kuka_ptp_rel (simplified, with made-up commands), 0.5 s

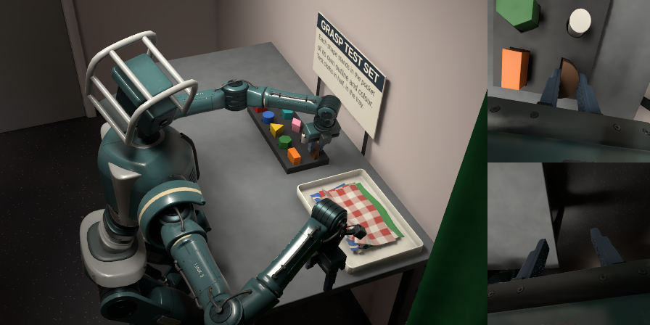R joints 96 88 -72 110 101 -113 15, 336 -438 164, -1 2 -100, 17 -99 -2, 65. L joints 88 6 -83 48 72 -104 129, 598 118 52, -1 27 -96, 100 -1 -1, 25. Torso joints 268. Base. Camera -113 -1163 1247, 25 71 -66, 94 -33 0

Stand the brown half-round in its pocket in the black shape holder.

R: PTP_REL {A1 0.21, A2 -0.18, A3 0.19, A4 -0.17, A5 0.12, A6 -0.39, A7 0.09}
L: PTP_REL {A1 0.42, A2 0.17, A3 -2.89, A4 0.10, A5 2.35, A6 1.75, A7 0.51}
L: GRIP(0.4)
SET_torso({t1 -2.1})
